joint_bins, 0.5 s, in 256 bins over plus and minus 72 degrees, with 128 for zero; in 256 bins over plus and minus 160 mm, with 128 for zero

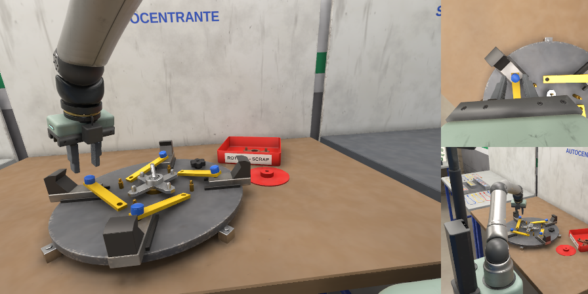R joints -66 58 -24 60 26 47 170, 485 606 118, 21 27 -94, 77 -63 0, 34. Torso joints 554. Camera -4 332 287, 95 -8 -30, -9 -99 -5

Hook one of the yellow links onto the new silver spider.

128 130 129 128 128 126 128 78 128
